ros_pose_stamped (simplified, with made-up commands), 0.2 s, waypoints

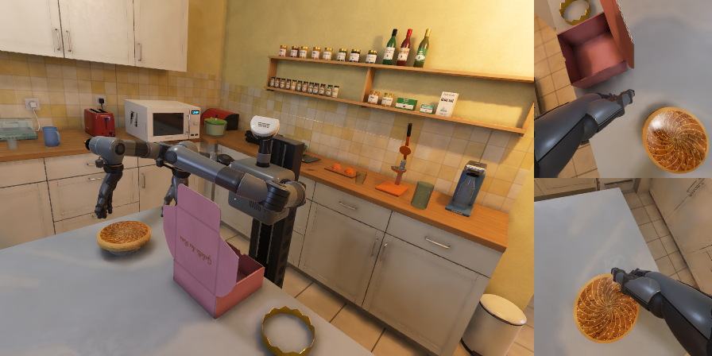R 620 -192 155, -25 60 -76, 38 -66 -65, 36, tips 71 87 86, 32 135 104, 6 145 110, -21 136 105. L 520 -70 186, 21 -66 -72, 10 -72 69, 35, tips 71 -87 86, 32 -134 106, 6 -144 110, -21 -136 106. Base. Camera 1054 754 677, -76 -55 -34, -62 78 13
right_pose: {position: {x: 0.6204, y: -0.1923, z: 0.1551}, orientation: {x: -0.910, y: -0.226, z: 0.051, w: 0.343}}
right_gripper: {position: 0.0365}
right_thumb: {thumb_x: 0.0711, thumb_y: 0.0869, thumb_z: 0.0860}
right_index: {index_x: 0.0324, index_y: 0.1351, index_z: 0.1043}
right_middle: {middle_x: 0.0056, middle_y: 0.1446, middle_z: 0.1104}
right_ring: {ring_x: -0.0210, ring_y: 0.1360, ring_z: 0.1052}
left_pose: {position: {x: 0.5201, y: -0.0703, z: 0.1860}, orientation: {x: 0.923, y: 0.084, z: 0.080, w: 0.366}}
left_gripper: {position: 0.0353}
left_thumb: {thumb_x: 0.0710, thumb_y: -0.0873, thumb_z: 0.0857}
left_index: {index_x: 0.0322, index_y: -0.1338, index_z: 0.1064}
left_middle: {middle_x: 0.0056, middle_y: -0.1444, middle_z: 0.1103}
left_ring: {ring_x: -0.0210, ring_y: -0.1362, ring_z: 0.1058}
base: {forward: 0.0000, left: 0.0000, turn_left: 0.000}

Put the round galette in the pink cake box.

right_pose: {position: {x: 0.6416, y: -0.1944, z: 0.1495}, orientation: {x: -0.906, y: -0.241, z: 0.052, w: 0.343}}
right_gripper: {position: 0.0366}
right_thumb: {thumb_x: 0.0706, thumb_y: 0.0870, thumb_z: 0.0861}
right_index: {index_x: 0.0325, index_y: 0.1352, index_z: 0.1042}
right_middle: {middle_x: 0.0056, middle_y: 0.1447, middle_z: 0.1104}
right_ring: {ring_x: -0.0209, ring_y: 0.1366, ring_z: 0.1057}
left_pose: {position: {x: 0.5615, y: -0.1038, z: 0.1739}, orientation: {x: 0.916, y: 0.125, z: 0.099, w: 0.368}}
left_gripper: {position: 0.0354}
left_thumb: {thumb_x: 0.0716, thumb_y: -0.0875, thumb_z: 0.0858}
left_index: {index_x: 0.0322, index_y: -0.1367, index_z: 0.1025}
left_middle: {middle_x: 0.0056, middle_y: -0.1446, middle_z: 0.1101}
left_ring: {ring_x: -0.0214, ring_y: -0.1364, ring_z: 0.1057}
base: {forward: 0.0000, left: 0.0000, turn_left: -0.001}
